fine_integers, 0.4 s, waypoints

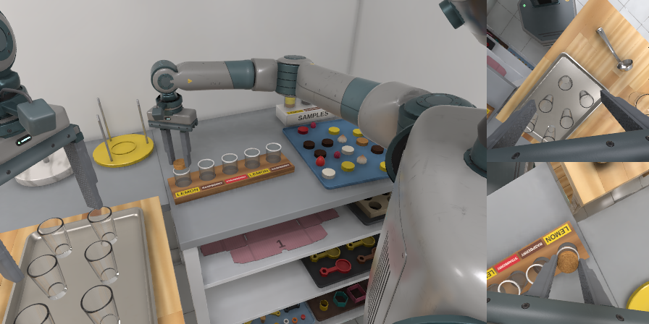R 677 -364 104, 0 0 -100, 100 9 0, 41. L 551 113 315, 0 0 -100, 0 100 0, 128. Base. Camera 182 308 637, 33 -76 -56, -93 -37 -4
67657,-36377,10362,-21179,-23175,-8,4101,55122,11266,31478,11,-31408,-11,12800,0,0,0

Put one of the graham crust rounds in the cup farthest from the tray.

67611,-36209,9243,-21183,-23182,-8,4003,55110,11261,31484,11,-31419,1,12800,1,4,1
